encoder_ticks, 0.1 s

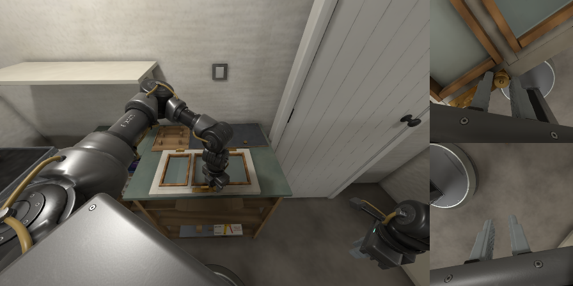R joints 106 42 -117 131 -70 -1 109, 405 -280 111, 0 0 -100, 92 -39 0, 22. L joints 92 29 -111 123 -72 -9 165, 414 196 49, 0 0 -100, -30 -96 0, 26. Torso joints 802. Base. Head 29 43. Camera 123 39 623, 64 35 -68, 48 -88 0
3257,2531,714,3540,1250,2032,3286,22,3098,2373,783,3447,1228,1945,3929,26,802,0,0,2048,2374,2537

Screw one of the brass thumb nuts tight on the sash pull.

3257,2531,714,3540,1250,2032,3286,22,3098,2373,784,3446,1228,1946,3929,16,802,0,0,2048,2374,2537
